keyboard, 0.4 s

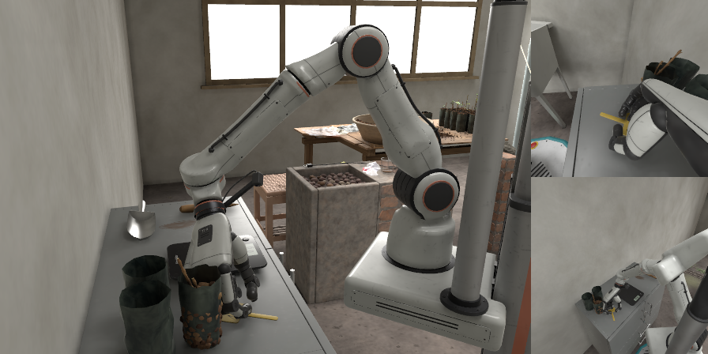R -33 488 699, 45 89 -9, -23 2 -97, 8, tips 24 45 154, 25 88 156, 9 62 105, -14 57 94, -30 56 85. Camera 1297, 0 30 95, 100 1 0

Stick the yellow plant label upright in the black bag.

> a3 f3 s5 i1 e1 j6 z3
